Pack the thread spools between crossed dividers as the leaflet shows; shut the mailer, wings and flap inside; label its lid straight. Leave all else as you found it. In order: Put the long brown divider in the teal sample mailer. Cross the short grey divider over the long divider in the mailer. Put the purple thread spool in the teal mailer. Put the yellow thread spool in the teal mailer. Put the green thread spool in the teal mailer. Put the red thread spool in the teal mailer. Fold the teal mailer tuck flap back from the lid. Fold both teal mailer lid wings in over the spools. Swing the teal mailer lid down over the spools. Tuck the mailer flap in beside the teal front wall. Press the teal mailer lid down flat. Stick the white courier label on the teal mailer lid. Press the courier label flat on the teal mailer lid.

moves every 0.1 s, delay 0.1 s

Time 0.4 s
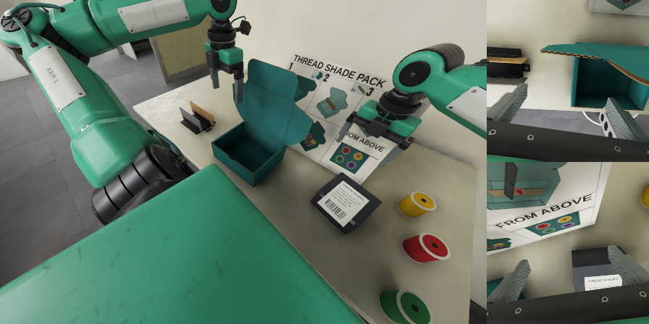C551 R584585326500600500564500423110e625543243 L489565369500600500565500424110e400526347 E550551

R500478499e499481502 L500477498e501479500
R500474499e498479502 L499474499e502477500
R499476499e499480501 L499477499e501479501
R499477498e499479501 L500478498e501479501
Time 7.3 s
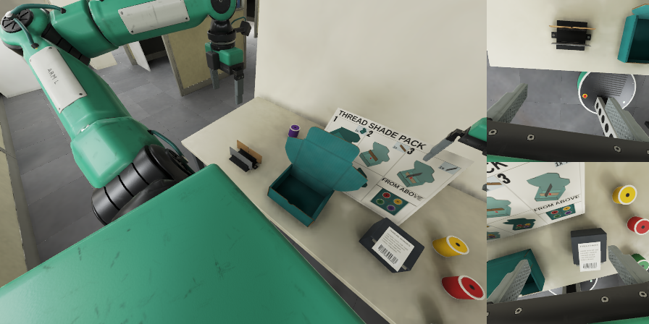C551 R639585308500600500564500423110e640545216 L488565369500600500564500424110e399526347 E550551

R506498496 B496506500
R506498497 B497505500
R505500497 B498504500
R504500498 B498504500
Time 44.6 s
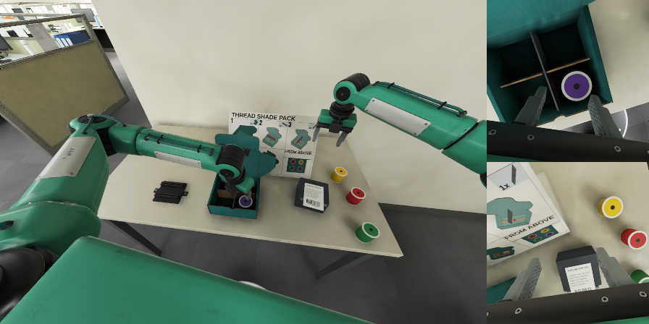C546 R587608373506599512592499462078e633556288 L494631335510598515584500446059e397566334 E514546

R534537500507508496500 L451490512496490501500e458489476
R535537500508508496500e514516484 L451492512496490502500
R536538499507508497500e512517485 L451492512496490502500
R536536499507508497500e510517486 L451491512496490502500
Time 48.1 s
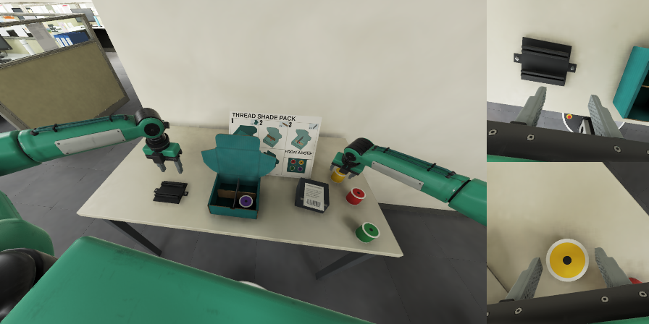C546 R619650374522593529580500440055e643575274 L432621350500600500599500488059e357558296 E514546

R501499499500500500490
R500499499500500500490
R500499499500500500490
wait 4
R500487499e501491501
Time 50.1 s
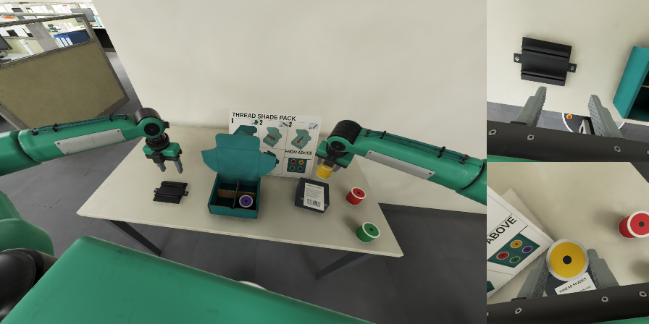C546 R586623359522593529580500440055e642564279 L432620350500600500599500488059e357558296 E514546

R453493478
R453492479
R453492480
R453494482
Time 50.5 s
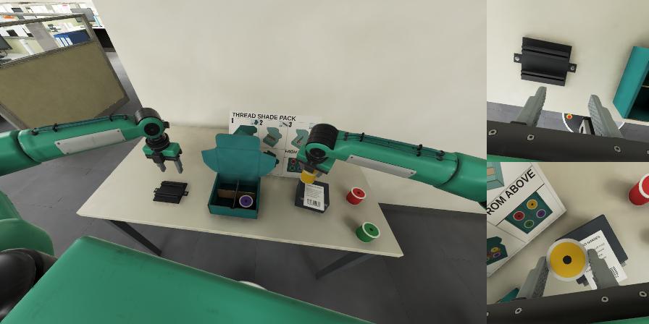C546 R565621350522593529580500440055e634564288 L432620351500600500599500488059e357558296 E514546

R452496485e468501526
R451499491e463502527
R450502497e461504526
R450506503e457506525
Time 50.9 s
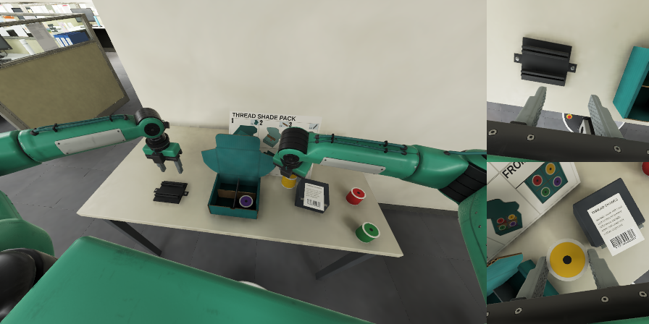C546 R541619344522593529580500440055e615565302 L432621351500600500599500488059e357558296 E514546

R451509508e454507523
R454510512e455510519
R457511513e458510515
R464509512e462506512
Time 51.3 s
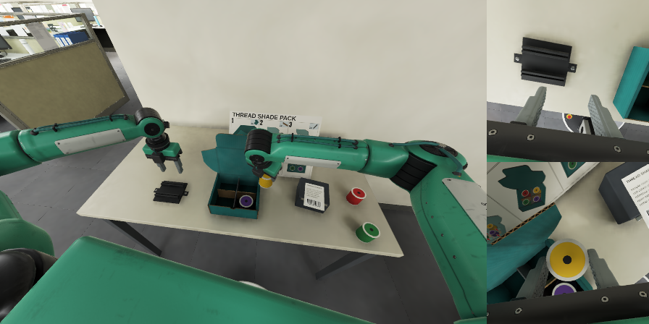C546 R522623348522593528580500440055e600567309 L432620350500600500599500488059e357558296 E514546

R471507510e471504508
R480504507
R488502503
R496501501
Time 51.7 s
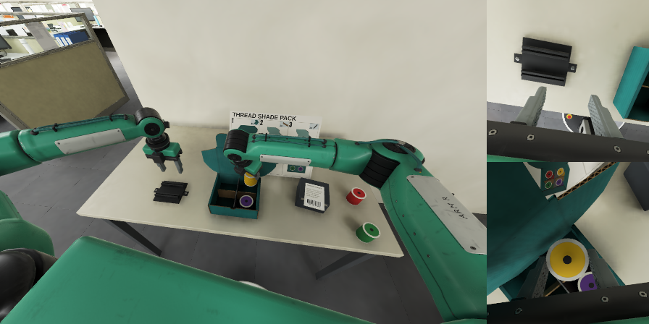C546 R508627352522593529580500440055e586570313 L433620350500600500599500488059e358558296 E514546

hold
R501499499
hold
R500501498
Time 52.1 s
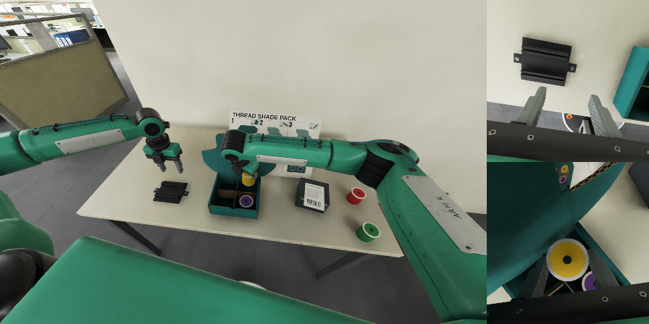C546 R507627353521593529580500440055e586570313 L433620350500600500599500488059e358558296 E514546

R500511498
R501522498
R501529499
R501532499e496516498
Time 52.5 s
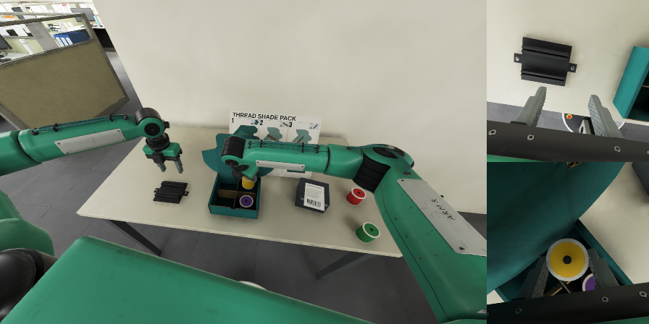C546 R507634353521593529580500440055e585573312 L433620350500600500599500488059e358558296 E514546

R500528499e497513498
R500522498e497511498
R501516498
R501512498
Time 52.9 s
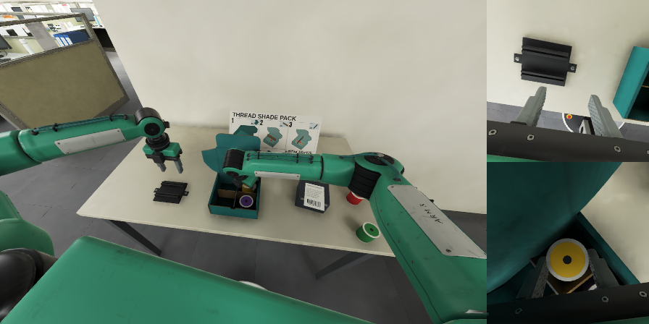C546 R507647352522593529580500440055e584580311 L433621350500600500599500488059e358558296 E514546

R501507499
R500503499500499501510
R500501499500499500505
R501499499500500500500
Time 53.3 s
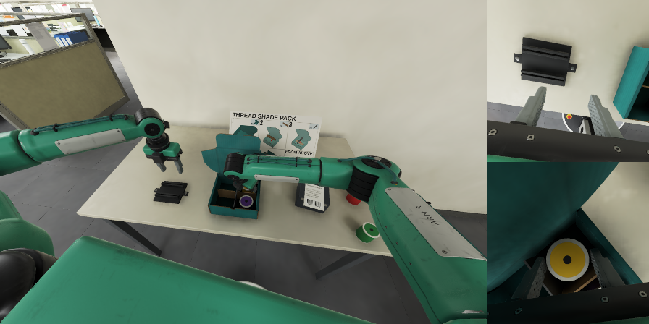C546 R507649352521593529580500441064e584582311 L433621350500600500599500488059e358558296 E514546

hold
R501499499
hold
hold
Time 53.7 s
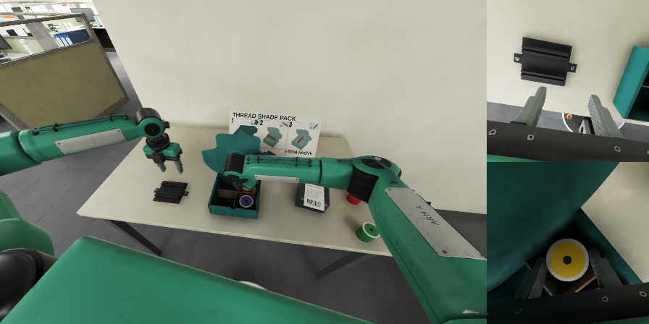C546 R507649353521593529580500440060e584582311 L433621350500600500599500488059e358558296 E514546

hold
R501488499
R502475498
R506463497
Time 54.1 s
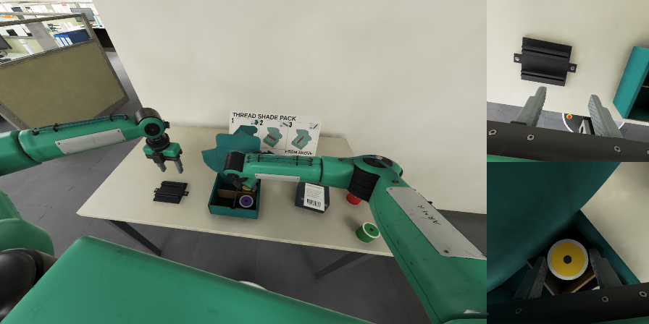C546 R508644352521593529580501440060e585579311 L433621350500600500599500488059e358558296 E514546

R513461494499501501500e515479501
R529474488498502502500e530485495
R545491482497503503518e546497486
R552500479497503504500e552502480
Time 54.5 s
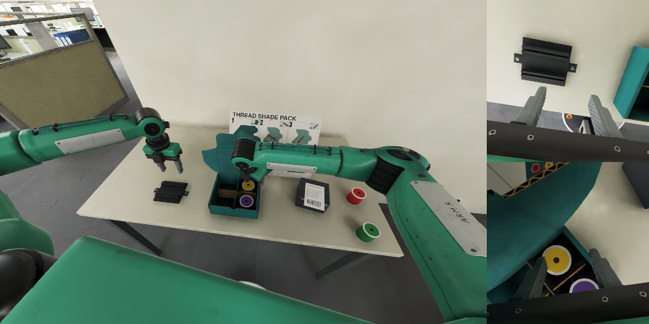C546 R520633348519595526579501438068e599573308 L433620350500600500599500488059e358558296 E514546

R552503479497503503500
R551503479496504503500
R551502479496504503500
R552502479496504503500e547499467
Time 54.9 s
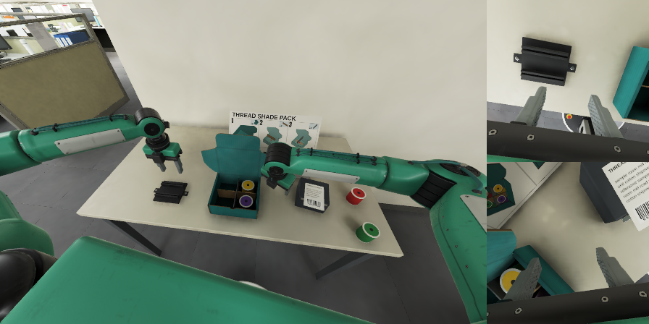C546 R542635340515597520575502434078e621575297 L432620350500600500599500488059e357558296 E514546

R551503479496503504500e545497464
R551502479496503504500e542498461
R551502479497503503500e540498458
R551502479497503503500e537496456
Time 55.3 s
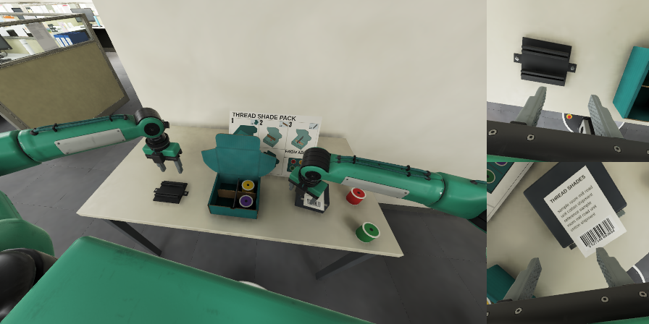C546 R564636331510598515572503431078e640574279 L432620351500600500599500488059e357558296 E514546

R551503478496504503500e534496454
R550503478496504503500e531494453
R549503477496503503500
R549503476496503503500
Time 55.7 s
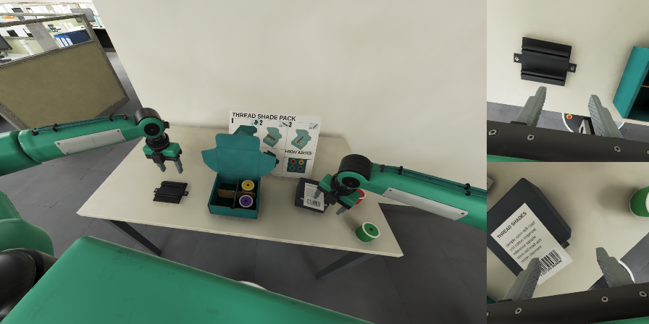C546 R586637322506599509568502427078e654571258 L432620351500600500599500488059e357558296 E514546

R549504474496504503500
R547505474497504503500
R545505474497503503500
R539504477497502502500
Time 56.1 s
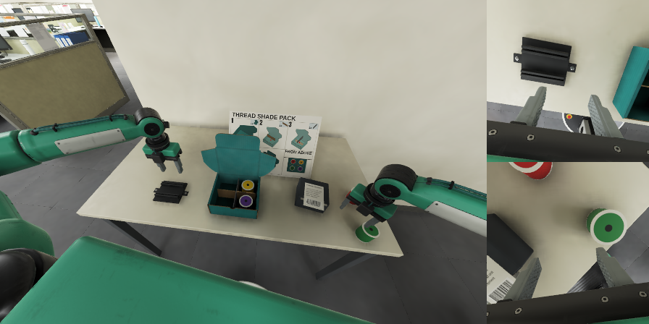C546 R607640311501600504564502423078e662569236 L432620351500600500599500488059e357558297 E514546

R531503481497502501500e505491474
R522502487498502501500
R513500492
R506500495
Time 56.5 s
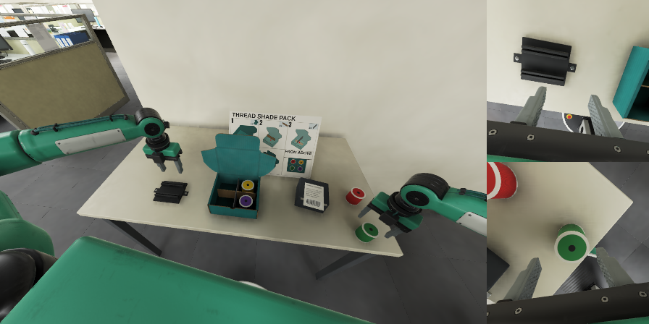C546 R617641306500600501562501422078e663566228 L432620351500600500599500488059e357558297 E514546

hold
hold
hold
hold
R500507500499501500500
